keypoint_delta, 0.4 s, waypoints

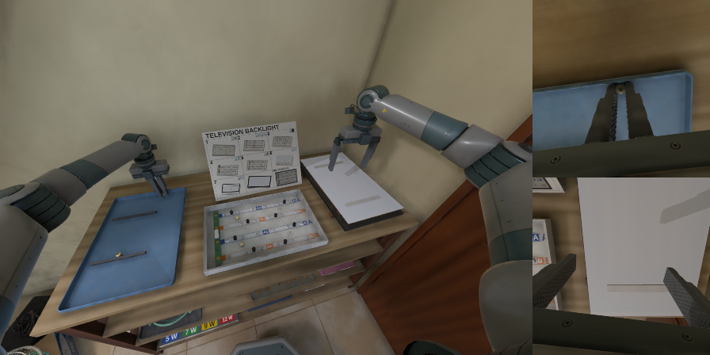R 328 436 570, 0 100 0, 99 0 14, 128. L -472 591 567, 0 100 0, 97 0 25, 13. Base. Camera 610, 0 66 75, 100 0 0

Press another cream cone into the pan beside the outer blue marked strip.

R500500500 L509464498487499498512499504 B500500500
